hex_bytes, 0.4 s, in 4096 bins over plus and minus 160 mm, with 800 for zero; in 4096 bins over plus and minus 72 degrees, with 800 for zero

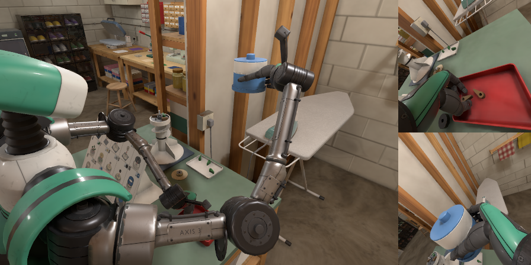R 172 215 726, -60 37 71, 76 1 64, 91, tips 15 -11 123, 20 96 126, 4 95 126, -13 93 122, -28 94 107. L -35 716 614, 1 100 1, -28 1 -96, 9, tips 15 -29 125, 15 -63 126, 7 -43 71, -9 -40 64, -21 -39 57. Base. Camera 738, 0 50 87, 100 0 0

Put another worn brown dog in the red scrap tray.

80080080080080080034C8008008008008008008008008008008008008008008008047FC7EC800800800E978008008008008008008018008148018038147FE803815800800800
